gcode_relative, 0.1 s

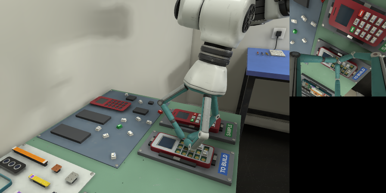R 337 114 806, 7 24 -97, -93 -34 -15, 12, tips 0 -11 167, 11 6 167, -12 6 168. Base. Camera 117 402 1105, 70 -57 -43, -63 -78 -1

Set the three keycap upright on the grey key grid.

G91 G1 X-0.5 Y-0.6 Z-0.8 A-0.5 B-0.2 C0.1 S8.5
